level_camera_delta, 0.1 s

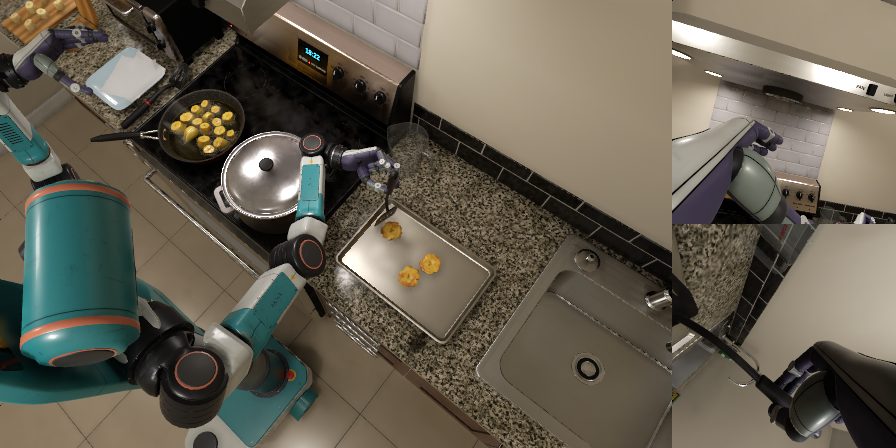R 57 940 511, 53 -2 -85, 85 -4 53, 16, tips 15 32 121, 23 62 123, 6 64 122, -8 29 64, -17 31 57. L -539 608 637, 90 43 -11, -29 39 -87, 93, tips 15 10 122, 21 -103 119, 4 -105 123, -13 -106 119, -28 -102 98. Camera 2108, -8 91 40, 100 8 0

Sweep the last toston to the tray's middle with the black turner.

R502507498500500500485t503524490i498485495m499494498r500500499l501500501 L500500500
